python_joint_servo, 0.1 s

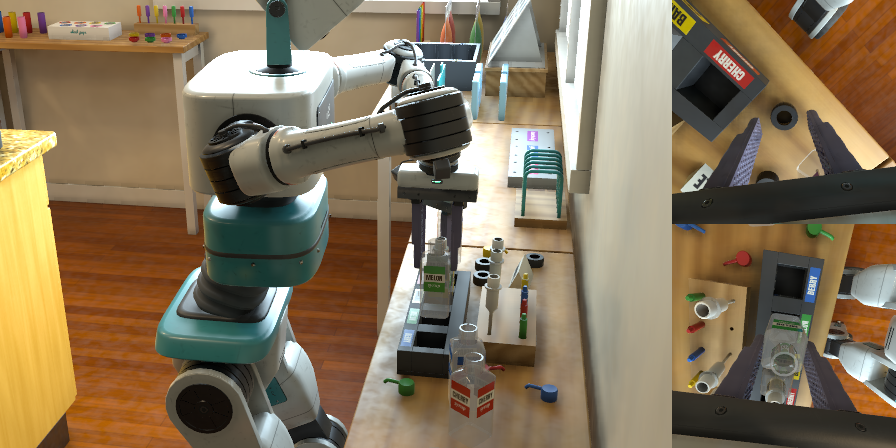R joints 110 21 -104 118 -76 76 7, 335 -42 155, 0 0 -100, -100 8 0, 49. L joints 89 56 -106 131 78 -77 126, 324 206 47, 0 0 -100, -76 65 0, 58. Torso joints 360. Base. Camera 350 -1473 815, -12 92 -38, 99 12 -2
right.servo_j([1.923, 0.369, -1.813, 2.060, -1.327, 1.325, 0.127])
right.gripper.move(0.049)
left.servo_j([1.547, 0.974, -1.855, 2.293, 1.360, -1.350, 2.205])
left.gripper.move(0.058)
torso.move(0.360)
base.move(0.000, 0.000, 0.000)

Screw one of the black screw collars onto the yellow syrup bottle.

right.gripper.move(0.044)
left.servo_j([1.531, 0.972, -1.864, 2.289, 1.335, -1.339, 2.205])
